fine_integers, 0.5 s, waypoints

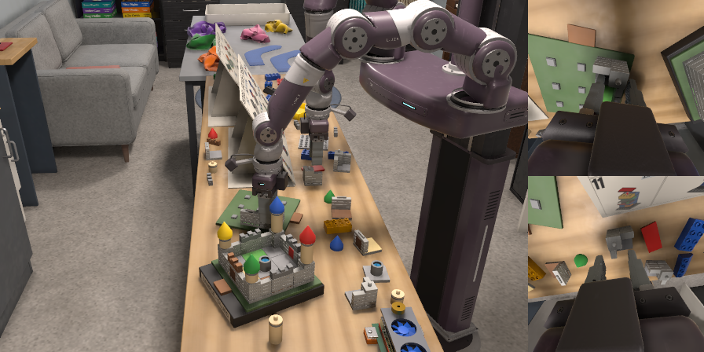R 298 -118 86, -1 0 -100, -36 -93 0, 40. L 515 40 49, -1 1 -100, 66 75 1, 37. Base. Camera 974 1058 770, -35 -80 -48, -91 40 0
29804,-11771,8616,30873,-5801,-82,3962,51454,4047,4920,-11103,-29246,-169,3709,0,0,0

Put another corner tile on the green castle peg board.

30032,-12000,3999,30898,-5821,-26,3194,49916,6902,10535,-11360,-29161,16,4609,12,2,-1
